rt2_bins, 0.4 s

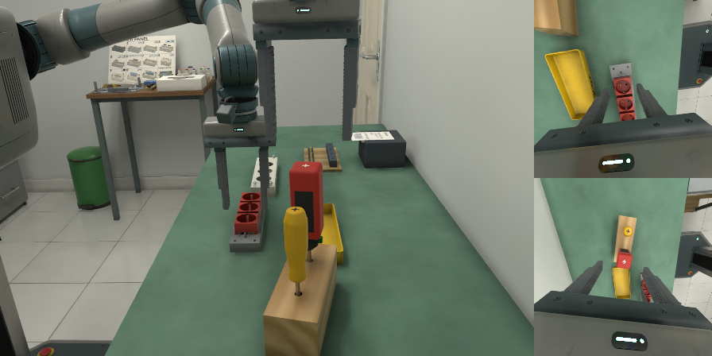R 716 -240 278, 0 0 -100, -98 22 0, 94. L 598 -45 80, 0 0 -100, -100 0 0, 63. Base. Camera 697 -825 443, -6 93 -37, 100 5 -4

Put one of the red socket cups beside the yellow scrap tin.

0 128 128 128 128 128 128 68 128 127 112 128 128 128 129 128 128 128
